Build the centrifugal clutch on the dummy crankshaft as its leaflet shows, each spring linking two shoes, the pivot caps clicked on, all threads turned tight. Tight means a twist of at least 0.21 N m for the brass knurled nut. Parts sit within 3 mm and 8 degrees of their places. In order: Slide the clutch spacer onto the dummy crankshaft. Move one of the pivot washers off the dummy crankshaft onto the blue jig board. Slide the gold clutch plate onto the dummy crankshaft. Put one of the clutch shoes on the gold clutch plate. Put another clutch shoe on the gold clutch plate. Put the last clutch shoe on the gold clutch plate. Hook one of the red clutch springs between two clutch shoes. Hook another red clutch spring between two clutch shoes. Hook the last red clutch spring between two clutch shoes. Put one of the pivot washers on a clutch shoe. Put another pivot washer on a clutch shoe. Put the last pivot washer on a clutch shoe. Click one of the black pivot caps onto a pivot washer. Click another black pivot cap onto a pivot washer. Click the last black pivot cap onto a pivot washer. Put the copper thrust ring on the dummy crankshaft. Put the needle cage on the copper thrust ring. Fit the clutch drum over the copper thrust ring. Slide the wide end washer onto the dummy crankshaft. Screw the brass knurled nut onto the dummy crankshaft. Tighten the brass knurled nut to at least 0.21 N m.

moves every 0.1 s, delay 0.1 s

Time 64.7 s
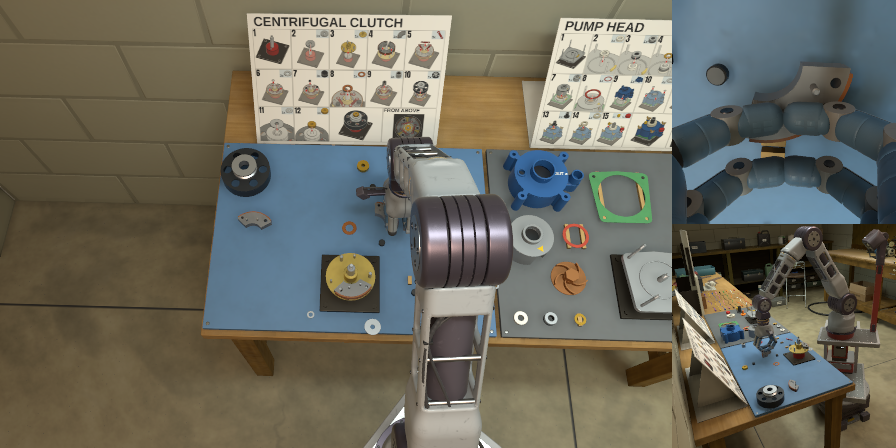C567 R531792377500600500494500600000t518493630i518507630m482505629r482495629e535661308

R483474460499502500500
R483475460499502500500
R484476462
R485478465500501500500
R488487472
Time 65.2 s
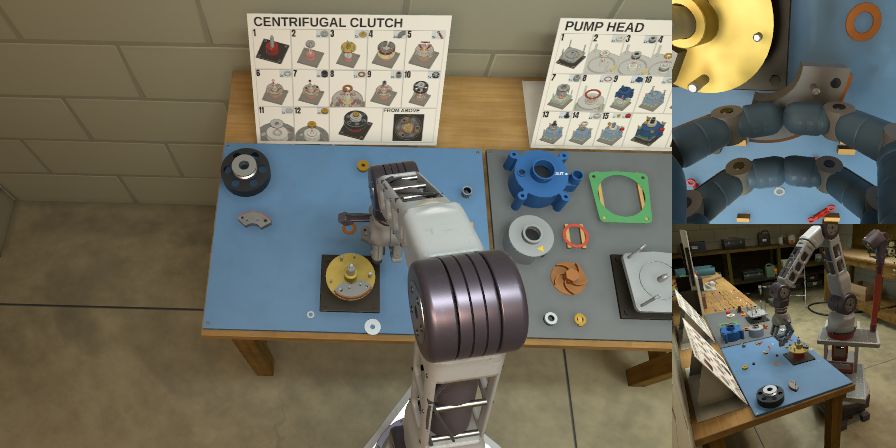C567 R522778356500600500496500600000t518493630i518507630m482505629r482495629e533652285

R492496480
R495506489
R498511495
R499509499
R500503500
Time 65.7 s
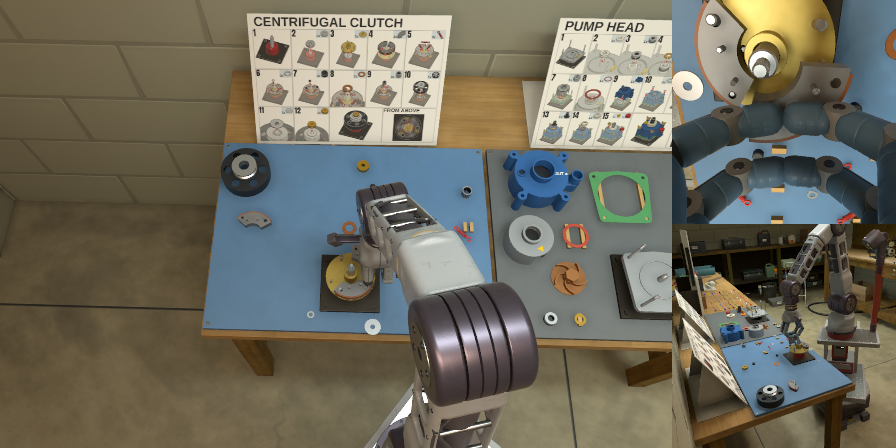C567 R519779348500600500497500600000t518493630i518507630m482505629r482495629e533651282

hold
hold
R500501500501500501500
R500502501502498503500
R500503501502498503500
